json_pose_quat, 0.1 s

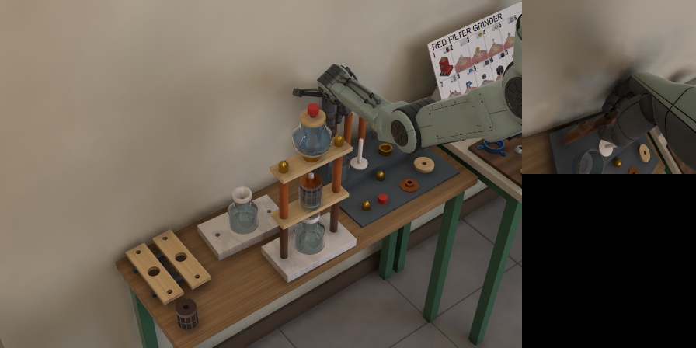R 746 -288 171, 0 0 -100, 50 -87 0, 29, tips 20 32 148, 31 80 150, 8 80 150, -13 48 80. Base. Camera -292 994 1509, 53 -51 -68, -71 -71 -2
{"arm": {"position": [0.746, -0.288, 0.171], "rotation": [0.001, 0.966, 0.258, -0.001], "gripper": 0.029, "thumb": [0.020, 0.032, 0.148], "index": [0.031, 0.080, 0.150], "middle": [0.008, 0.080, 0.150], "ring": [-0.013, 0.048, 0.080]}, "base": [0.000, 0.000, 0.000]}

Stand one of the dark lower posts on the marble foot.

{"arm": {"gripper": 0.020, "thumb": [0.020, 0.036, 0.148], "index": [0.031, 0.075, 0.150], "middle": [0.008, 0.075, 0.150], "ring": [-0.013, 0.048, 0.081]}}
